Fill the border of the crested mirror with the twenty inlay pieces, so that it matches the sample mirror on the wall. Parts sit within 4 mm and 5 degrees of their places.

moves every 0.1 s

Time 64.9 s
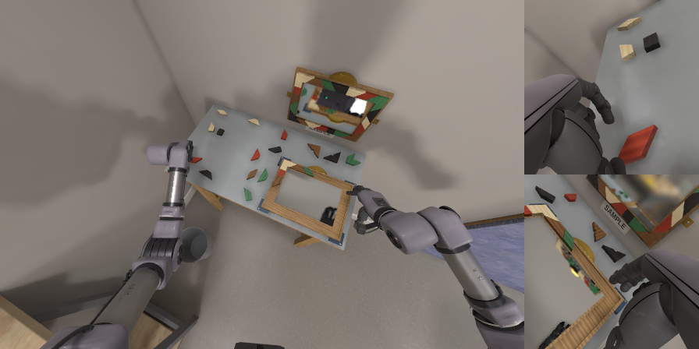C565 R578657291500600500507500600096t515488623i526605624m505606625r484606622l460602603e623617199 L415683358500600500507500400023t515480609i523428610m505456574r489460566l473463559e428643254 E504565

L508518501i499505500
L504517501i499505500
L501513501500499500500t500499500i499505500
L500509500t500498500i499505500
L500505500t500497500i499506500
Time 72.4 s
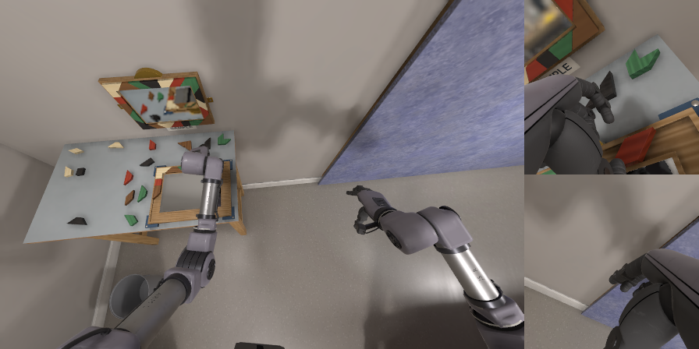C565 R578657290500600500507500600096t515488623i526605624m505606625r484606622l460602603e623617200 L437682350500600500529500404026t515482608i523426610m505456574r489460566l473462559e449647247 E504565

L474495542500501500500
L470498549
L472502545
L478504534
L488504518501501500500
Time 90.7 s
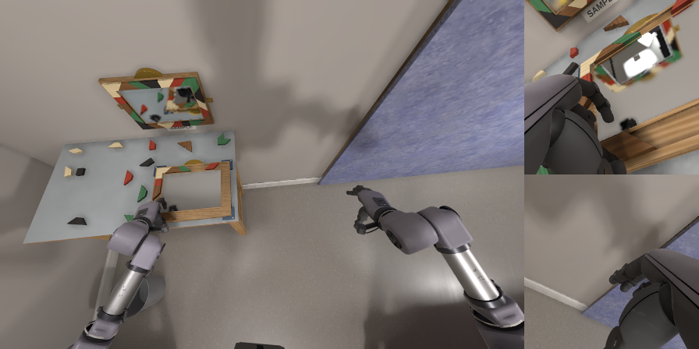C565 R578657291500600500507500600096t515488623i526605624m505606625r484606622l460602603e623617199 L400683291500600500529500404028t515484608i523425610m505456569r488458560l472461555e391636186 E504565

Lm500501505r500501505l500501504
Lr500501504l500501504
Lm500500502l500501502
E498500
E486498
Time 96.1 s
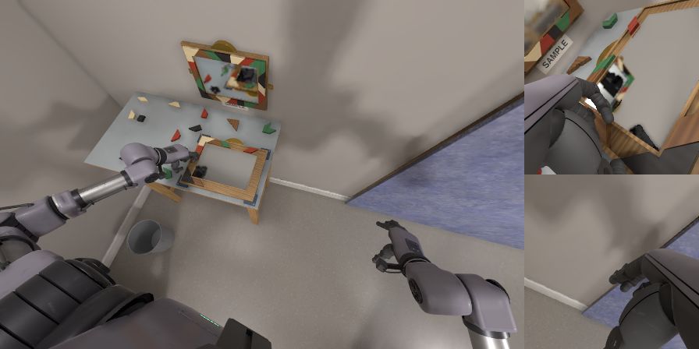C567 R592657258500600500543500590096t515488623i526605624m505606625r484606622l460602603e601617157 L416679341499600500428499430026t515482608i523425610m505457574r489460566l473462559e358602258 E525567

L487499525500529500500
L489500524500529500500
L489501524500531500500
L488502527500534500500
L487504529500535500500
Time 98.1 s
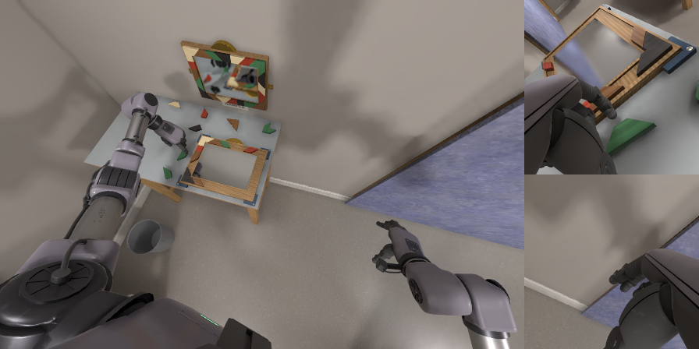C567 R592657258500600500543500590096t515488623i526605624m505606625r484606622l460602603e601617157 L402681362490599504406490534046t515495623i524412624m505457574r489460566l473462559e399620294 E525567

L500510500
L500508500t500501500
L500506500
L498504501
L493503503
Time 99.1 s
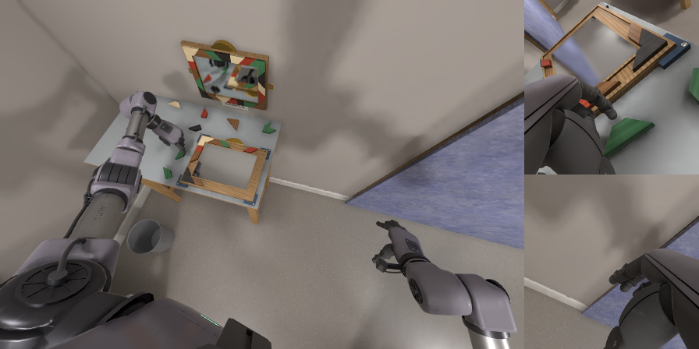C567 R592656258500600500543500590096t515488623i526605624m505606625r484606622l460602603e601617157 L399681363490599504407489534046t515496623i524412625m505457574r489460566l473462559e400618297 E525567

L500493500
hold
hold
hold
L503501501500496498500t500498496i500502496
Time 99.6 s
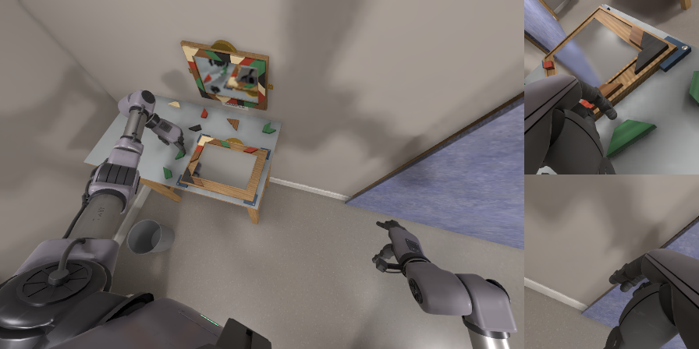C567 R592656258500600500543500590096t515488623i526605624m505606625r484606622l460602603e601617157 L399680363490599503406489533046t515495623i524412625m505457574r489460566l473462559e399618296 E525567

L506502500499491495500t501494492i500506492
L507502500499489494500t501491488i500508488
L507501500499490494500t500490489i499509489
L506502500499492495500t500498500i500501500
L504501500499494497500t500494499i500505499m500500498r500500498l500500499
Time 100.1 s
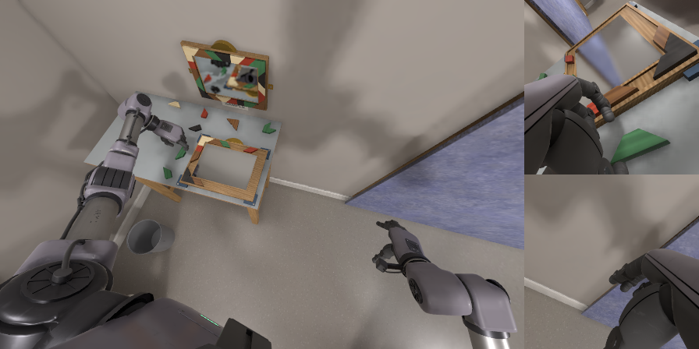C567 R592656258500600500543500590096t515488623i526605624m505606625r484606622l460602603e601617157 L403681363499600500402499517031t515485613i524422614m505457574r489460566l473462559e396618294 E525567

Lt500499497i500501497m500500501r500500501l500500501
L500500500500499499500t500498495i500502495m500500501r500500501l500500501
Lt500499497i500500498m500500501l500500501
Lt500495499i500505499m500500499r500500499l500500499
L501501499t500497500i500502500m500500499r500501500l500500499
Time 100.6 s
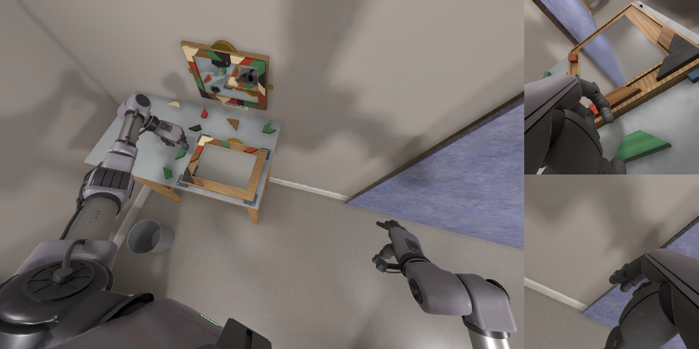C567 R592656258500600500543500590096t515488623i526605624m505606625r484606622l460602603e601617157 L404681363500600500401500515024t516480608i523427609m505457574r489460566l473462559e395618293 E525567

L501508495t500495500i500504500r500501500
L500516491500499500500i500505500r500500501l500500501
L500519492t500497500
L500517496t500498500i500505500r500499500
L501512500t500498500i500505500
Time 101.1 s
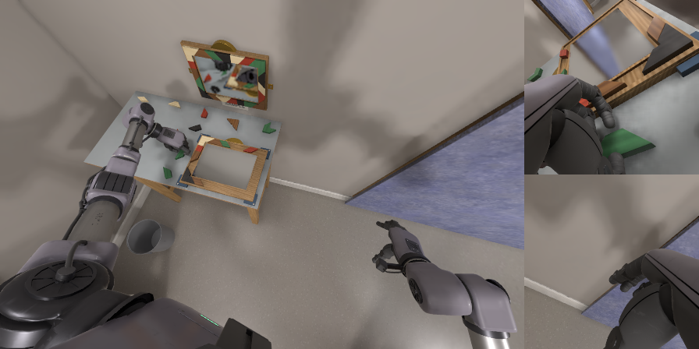C567 R592656258500600500543500590096t515488623i526605624m505606625r484606622l460602603e601617157 L404689360500600500401500514016t516476608i523433609m505457574r489460566l473462560e395621291 E525567

L500508500i500505500
L500505499t500498500i500505500
L500503499t500500499i500501500
L500502500t501495498i500505497m500500498r500500498l500500498
Lt501490497i499509495m500500497r500500497
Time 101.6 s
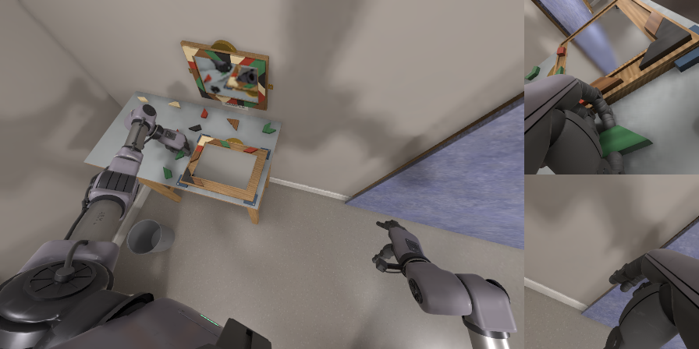C567 R592657258500600500543500590096t515488623i526605624m505606625r484606622l460602603e601617157 L404691360500600500401500514013t516475608i522437609m505456573r489460565l473462559e397621292 E525567

Lt501489497i499510495m500500497l500500497
Lt501488497i499511495m500500497r500500497
L500499500i499512495m500500497r500500497l500500498
L500493500m500500497l500500498
L500487500500498500500m500500497r500500497l500500498
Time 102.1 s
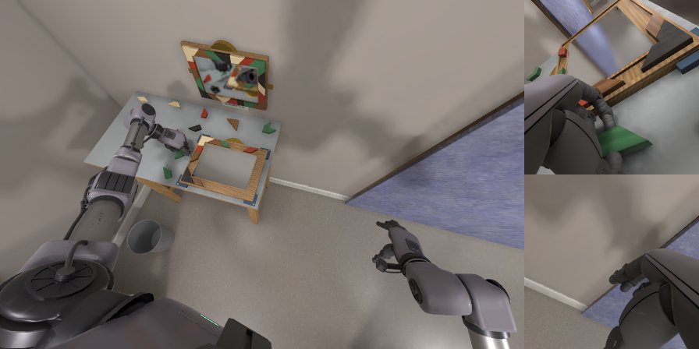C567 R592656258500600500543500590096t515488623i526605624m505606625r484606622l460602603e601617157 L404689360500600500401500514012t515474608i522437610m505456568r489460561l473462556e396621291 E525567

L499482500500491500500
L499480500500481500500t502488496m500500497r500499497l500499498
L500483499500468500500
L501490499500458500500
L503496498500453499500m500499498r500499498l500499498
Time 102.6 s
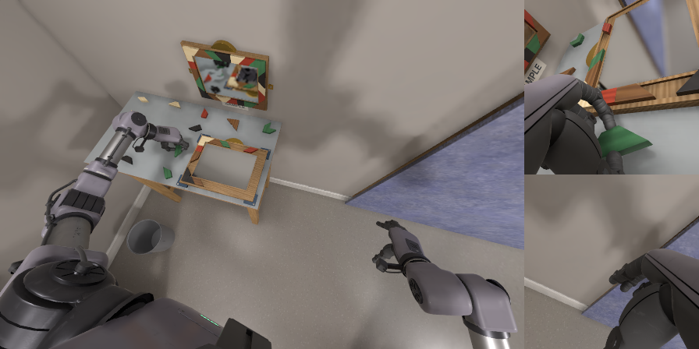C567 R592656258500600500543500590096t515488623i526605624m505606625r484606622l460602603e601617157 L404681360498600499407498463012t515474608i522437610m505456565r488459557l473461553e378619277 E525567

L503499498501453499500
L502499498501456499500
L503499498502458499500
L503499498502456499500
L503500498502455500500
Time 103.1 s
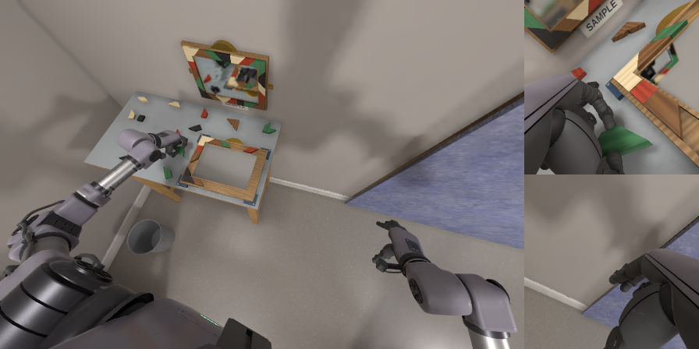C567 R592657258500600500543500590096t515488623i526605624m505606625r484606622l460602603e601617157 L405681359500600499462499407013t515474608i522437610m505455563r488458556l472461552e368617262 E525567

L503500499501453500500
L503500499501452500500
L502500498501451501500
L502501497501451501500
L503501497500451501500
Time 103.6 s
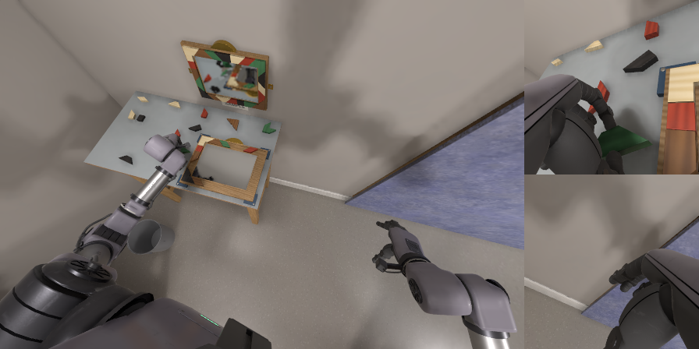C567 R592657258500600500543500590096t515488623i526605624m505606625r484606622l460602603e601617157 L406681357501600500547500412013t515474608i522437610m505455563r488458556l472461552e387637257 E525567

L503501497500451501500
L504501498499451501500
L504501497499452501500
L505500497499456502500
L504500498499463502500
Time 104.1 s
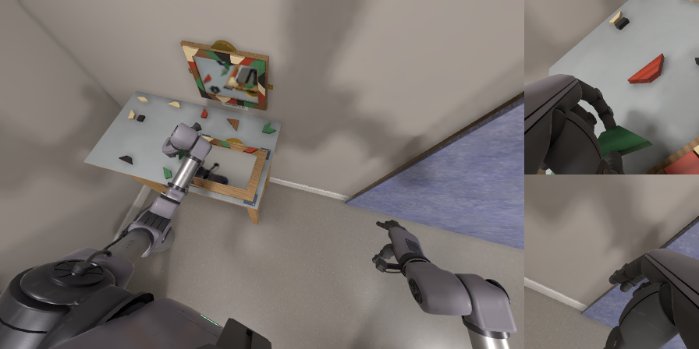C567 R592656258500600500543500590096t515488623i526605624m505606625r484606622l460602603e601617157 L408681356501600501597500475012t515474608i522437610m505455563r488458556l472461552e413646268 E525567

L503500499499474501500
hold
hold
L500501499
hold
hold
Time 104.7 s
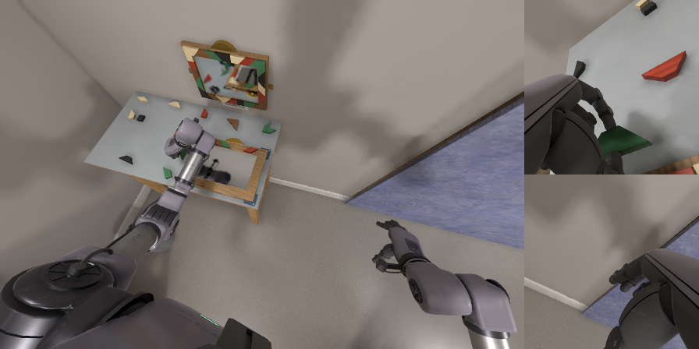C567 R592656258500600500543500590096t515488623i526605624m505606625r484606622l460602603e601617157 L408682356500600500600500491013t515474608i522437610m505455563r488458556l472461552e419645273 E525567

hold
Lt503489496i499512493r500499500l500499499 B495492500
L500500500500499500500 B486480500
B479469499
B478467499
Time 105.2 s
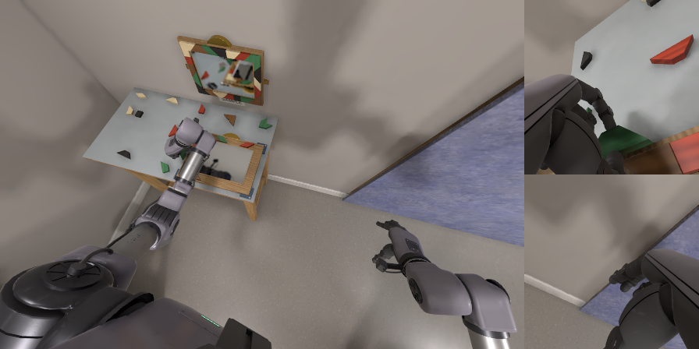C567 R592656258500600500543500590096t515488623i526605624m505606625r484606622l460602603e599617160 L408682355500600500600500492013t516474608i522437610m505455563r488457556l472460551e418644275 E525567

B482473499
B490486500
hold
hold
hold
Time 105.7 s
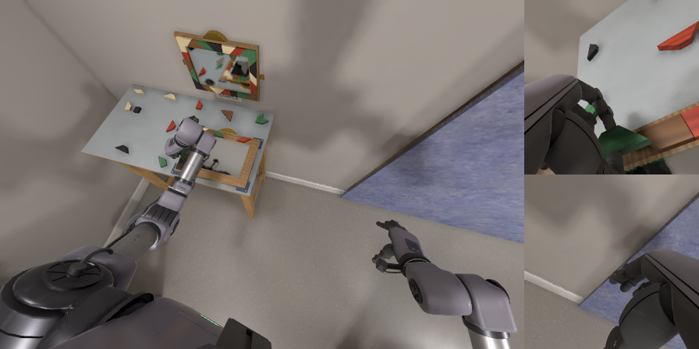C567 R592657259500600500543500590096t515488623i526605624m505606625r484606622l460602603e601617157 L408681356500600500600500492013t516474608i522437610m505455563r488457556l472460551e420644273 E525567

hold
hold
hold
L500504501499501497500
L501509500498502494500
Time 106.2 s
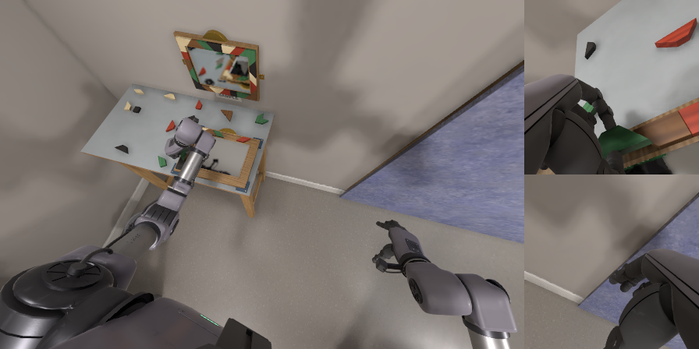C567 R592656258500600500543500590096t515488623i526605624m505606625r484606622l460602603e601617157 L409683356503600499600497491013t516474608i522437610m505455563r488457556l472460551e419644273 E525567

L501510500498501493500
L500508500499500495500
L500507500499500497500
L500507500
L498505501
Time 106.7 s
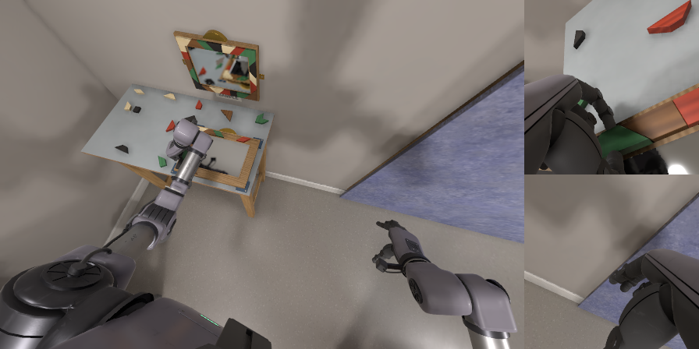C567 R592656258500600500543500590096t515488623i526605624m505606625r484606622l460602603e601617157 L409687356509600497599491491013t516474608i522437610m505455563r488457556l472460551e417644273 E525567

L497502501501500501500
hold
L498500500
hold
L498500500
L498500500500500501500t502491497i499509495
L499501499501500505500t501497499i500503498
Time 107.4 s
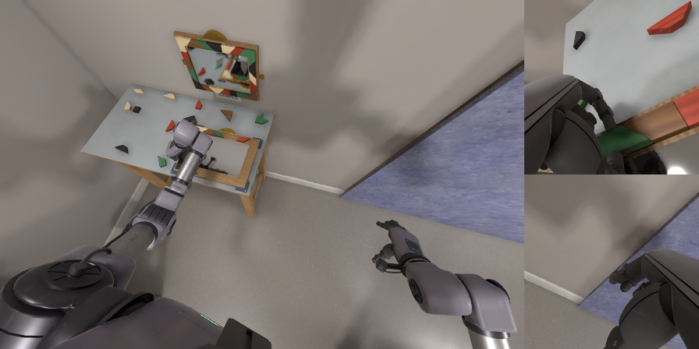C567 R592656258500600500543500590096t515488623i526605624m505606625r484606622l460602603e601617157 L408687356508600498599492491013t516474608i522437610m505455563r488457556l472460551e417644273 E525567

L500502499502500510500t500501500i500499500
L501502499502500508500
Lt500501500i500499500
L499500500t500502500i500499500
L499499500t500504500i500497500
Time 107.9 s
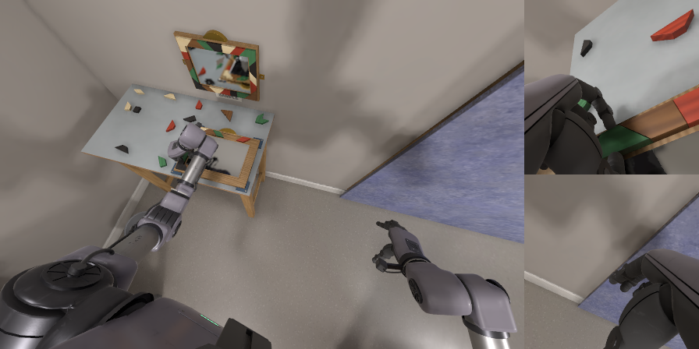C567 R592657258500600500543500590096t515488623i526605624m505606625r484606622l460602603e601617157 L408688356498600500600502490016t516476608i522435610m505455563r488457556l472460551e421645272 E525567

L500495500t500506500i501492500m500501503r500501503l500501502
L500491499t500508501i501491500m500501507r500501505l501502505
L499486496500500499500t500504500m500502507r500501505l501502506
L498484494t499500500m500500506r500501505l500502505
L498489495499500499500m500500505r500501505l500501504
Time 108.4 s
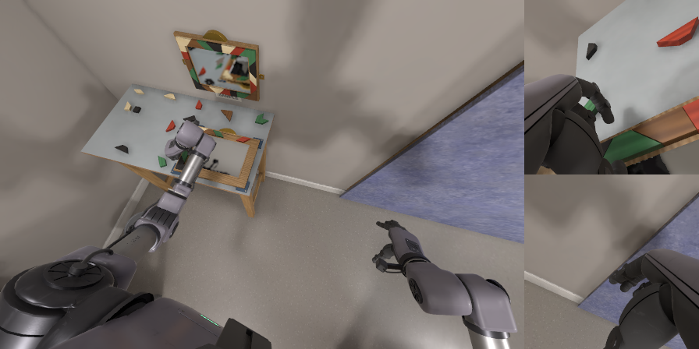C567 R592656258500600500543500590096t515488623i526605624m505606625r484606622l460602603e601617157 L408682354499600500600501490027t516483609i523426610m505457571r488458561l473462557e418645271 E525567

Lt500499500r500501504
Lr500501503
hold
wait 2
L501500500
hold
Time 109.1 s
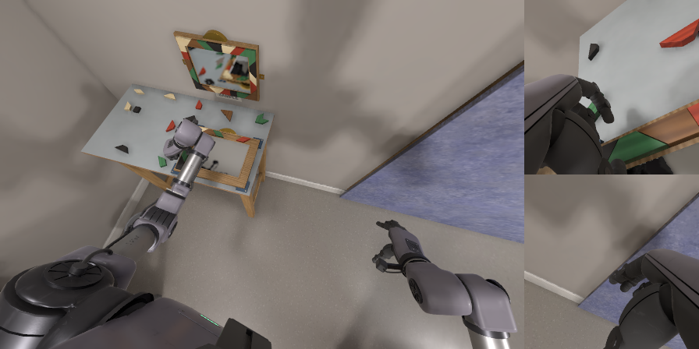C567 R592656258500600500543500590096t515488623i526605624m505606625r484606622l460602603e601617157 L408681354500600499600500490026t516482609i523426610m505457574r489460566l473463559e418645272 E525567

hold
hold
B500501497
B499505489
B499510476
B498515463
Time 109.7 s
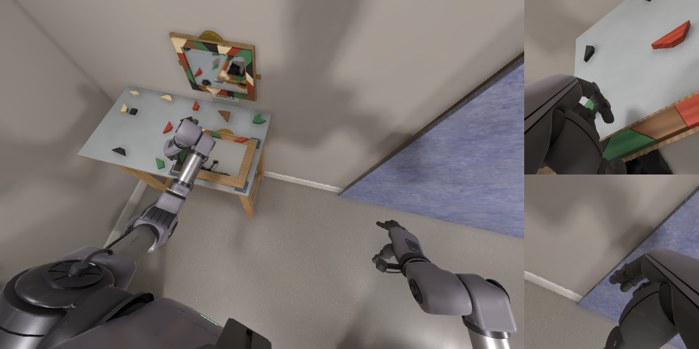C567 R592656258500600500543500590096t515488623i526605624m505606625r484606622l460602603e601617157 L408681354500600499600500490026t516482609i523426610m505457574r489460566l473463559e418645272 E525567

B498520451
B497524442
B497527434
B497529429
B497531425
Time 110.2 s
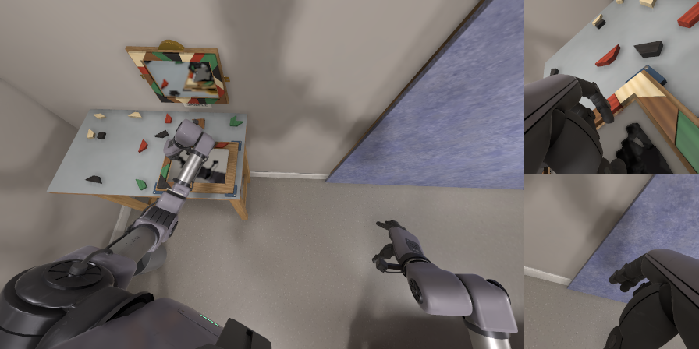C567 R592656258500600500543500590096t515488623i526605624m505606625r484606622l460602603e598617155 L408681354499600499600500490026t516482609i523426610m505457574r489460566l473463559e419645274 E525567

B497532421
B497532422
B497530425
B497528430
B497526435
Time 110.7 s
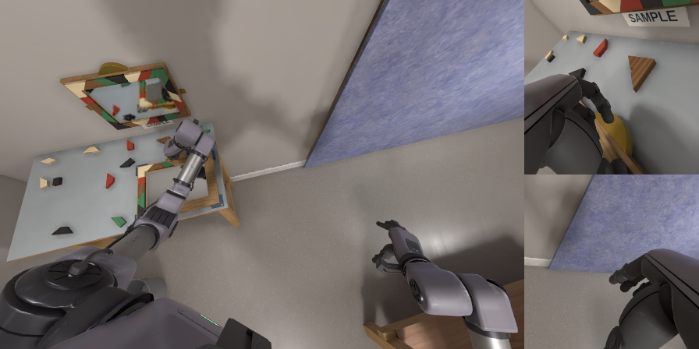C567 R592656258500600500543500590096t515488623i526605624m505606625r484606622l460602603e598617155 L408681354499600499600501490026t516482609i523426610m505457574r489460566l473463559e419645274 E525567

B497523445
B498519453
B498514464
B499509477
B499504490
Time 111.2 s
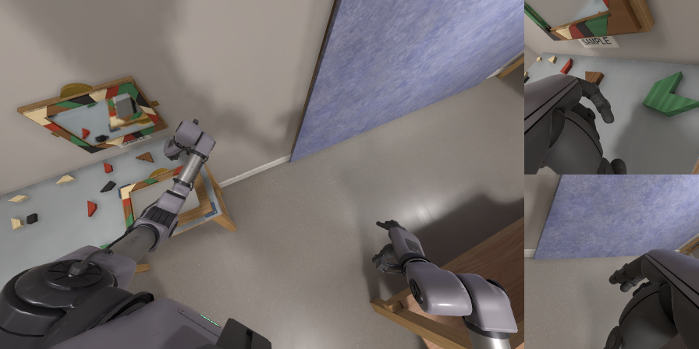C567 R592656258500600500543500590096t515488623i526605624m505606625r484606622l460602603e601617157 L408681354499600499600500490026t516482609i523426610m505457574r489460566l473463559e418645272 E525567

hold
hold
hold
hold
L496498507505492499500
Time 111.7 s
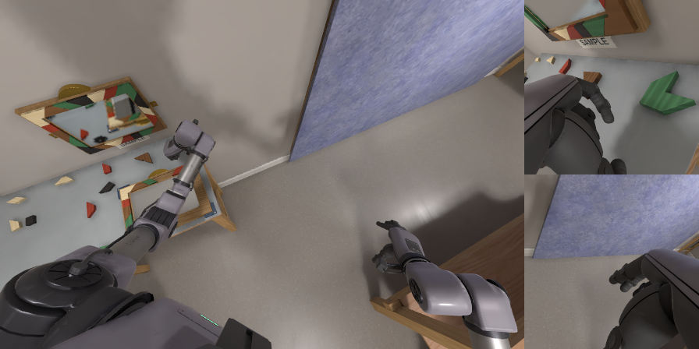C567 R592656258500600500543500590096t515488623i526605624m505606625r484606622l460602603e601617157 L408681354500600500600500490026t516482609i523426610m505457574r489460566l473463559e418645272 E525567

L493497514510482498500
L490497521514474498500
L488498524517470500500
L487500526519467502500
L488502526519467504500
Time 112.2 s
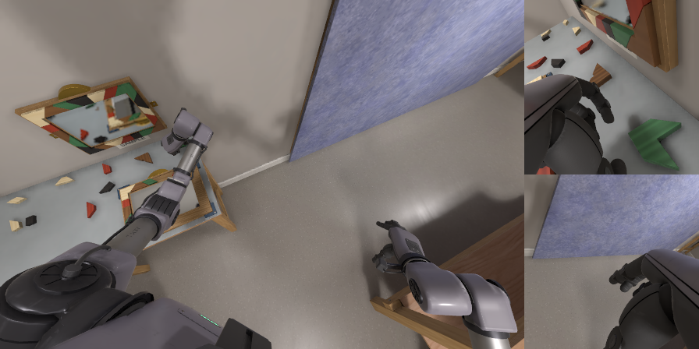C567 R592657258500600500543500590096t515488623i526605624m505606625r484606622l460602603e601617157 L402680365495597525593495536026t516482609i523426610m505457574r489460566l473463559e421640281 E525567

L490503523516472505500
L493503517512479505500
L496502509507488503500
hold
hold
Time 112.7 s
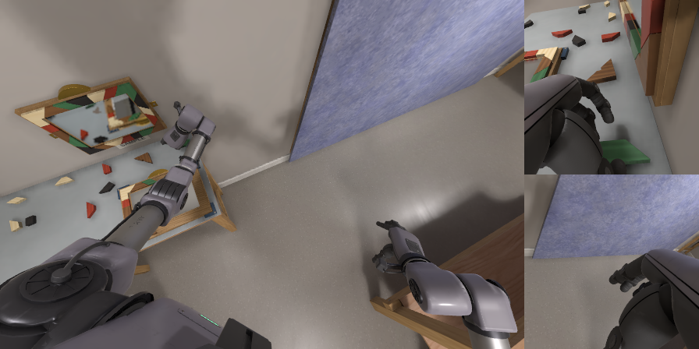C567 R592656258500600500543500590096t515488623i526605624m505606625r484606622l460602603e601617157 L398681374479590538577491563026t516482609i523426610m505457574r489460566l473463559e427634290 E525567

L500500500500500500500
hold
hold
L496509503t500497500i500502500
L493517506t500494500i500505500
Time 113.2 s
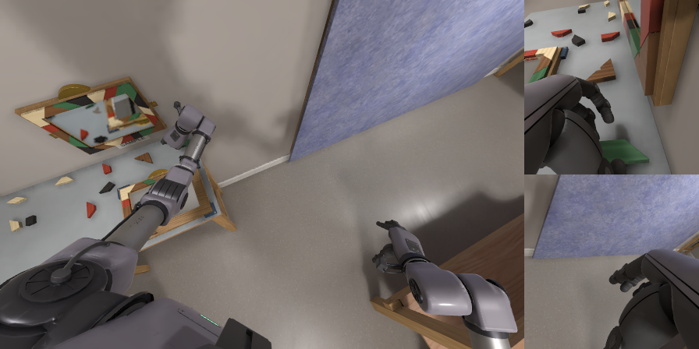C567 R592656258500600500543500590096t515488623i526605624m505606625r484606622l460602603e601617157 L398683374479590538577491563026t516482609i523426610m505457574r489460566l473463559e428634291 E525567

L494518505
L497516503i500505500
L499513500t500498500i500505500
L500509500i500505500
L500505500t500498500i500505500
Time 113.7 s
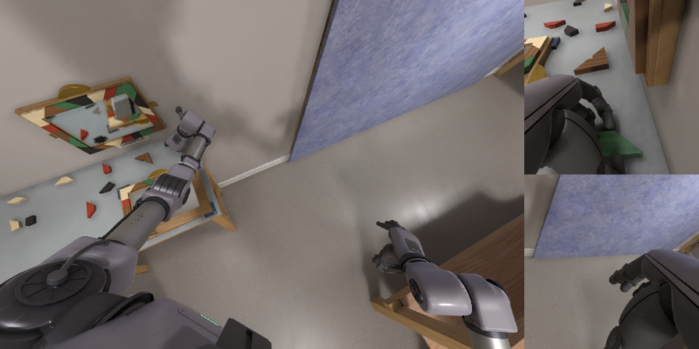C567 R592656258500600500543500590096t515488623i526605624m505606625r484606622l460602603e601617157 L396690376479590538577491563015t516476609i523434610m505457574r489460566l473463559e430632294 E525567

L500502500t500497500i500505500
Lt500501499i500501499
Lt500497498i500504497m500500499r500500499l500500499
Lt501492497i500508496m500500497r500500497l500500498
Lt501488496i499510495l500500497
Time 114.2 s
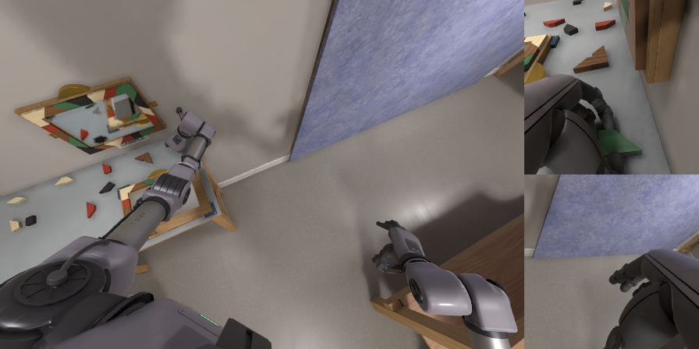C567 R592656258500600500543500590096t515488623i526605624m505606625r484606622l460602603e601617157 L396691376479590538577491563013t516474608i522437609m505457572r489460564l473463558e430632294 E525567

L500499500t501490497m500500497r500500497
L501494499t501488496i499512495m500500497r500500497l500500498
L501487498500501500500m500500497l500500498
L502480496500508500500m500500497r500500497l500500498
L503477492500518500500m500500497r500499497l500499498
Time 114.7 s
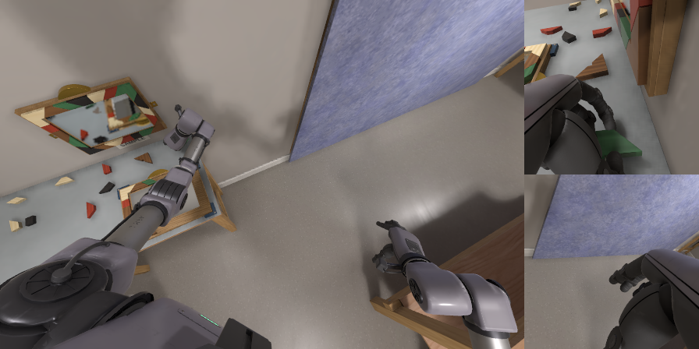C567 R592656259500600500543500590096t515488623i526605624m505606625r484606622l460602603e601617157 L397685374482590540582491556012t515474608i522437610m505457568r489460560l473463554e427634290 E525567

L505481486500531500500
L507488482500542500500m500500497r500499497l500499498
L508494480500546500500
L509495480500548500500
L510496482500548500500m500499498r500499499l500499499
